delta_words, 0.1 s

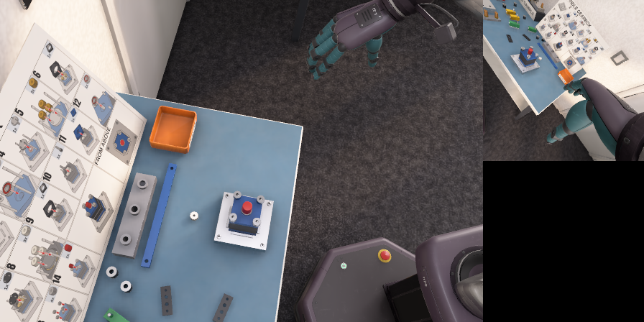R 235 677 518, 0 100 0, -97 0 -24, 96, tips 15 -12 123, 21 106 124, 4 106 125, -13 107 122, -28 104 102. Base. Camera 925, 5 91 42, 100 -6 0

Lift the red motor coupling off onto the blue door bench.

R down 10 tipaway 0
